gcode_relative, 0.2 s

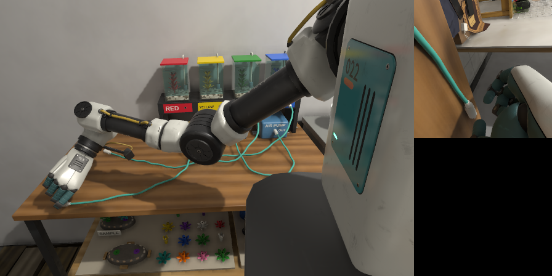R 647 -230 23, 64 17 -75, -25 97 0, 13, tips 18 27 106, 18 67 108, 6 43 74, -10 40 66, -21 39 60. Base. Camera 172 208 466, 15 -87 -48, -99 -15 -4

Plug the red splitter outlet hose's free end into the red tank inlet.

G91 G1 X0.0 Y-0.3 Z0.0 A0.0 B-0.4 C0.2 S13.1
